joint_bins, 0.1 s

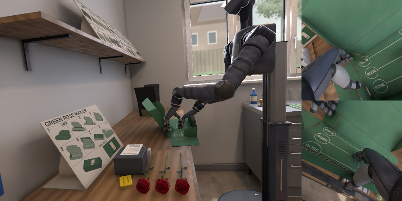R joints -2 16 -39 101 -13 -57 48, 427 -74 12, 4 9 -100, 100 2 4, 96, tips 15 -8 124, 21 101 126, 5 115 123, -12 103 121, -28 99 105. L joints 39 22 -60 84 31 -79 54, 518 96 71, -35 -2 -94, -94 -6 35, 70, tips 15 -4 124, 21 -88 126, 4 -90 125, -13 -90 122, -27 -92 108. Torso joints 904. Base. Camera 498 1214 393, 15 -98 -13, -99 -14 -8

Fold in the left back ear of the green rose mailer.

128 128 128 128 128 128 128 229 128 128 128 128 128 128 128 128 128 128 128 128 128 128 128 128 127 128 127 128 128 128 186 128 128 128 128 128 128 128 128 128 128 128 128 128 128 128 128 128 128 128
